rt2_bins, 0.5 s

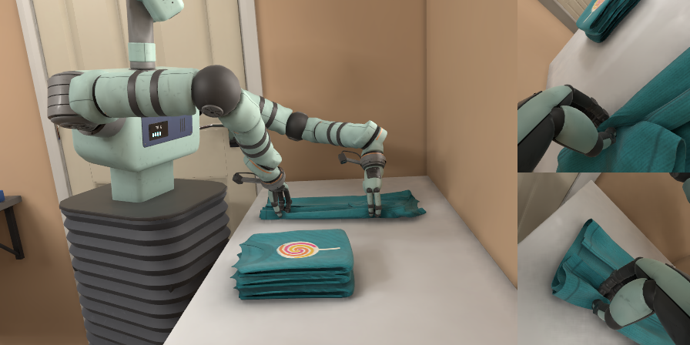R 312 158 13, 0 1 -100, -3 100 1, 1, tips 13 36 100, 17 49 103, 3 52 103. L 542 224 17, -1 1 -100, -39 92 1, 3, tips 14 -35 100, 17 -48 102, 3 -53 103. Base. Camera 821 -804 391, -49 84 -23, 87 49 -9

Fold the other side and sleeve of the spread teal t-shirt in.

0 128 128 127 128 128 128 229 127 118 132 128 132 131 128 129 130 128 128 126 128 128 128 240 126 142 136 128 121 133 128 127 130 128 128 128
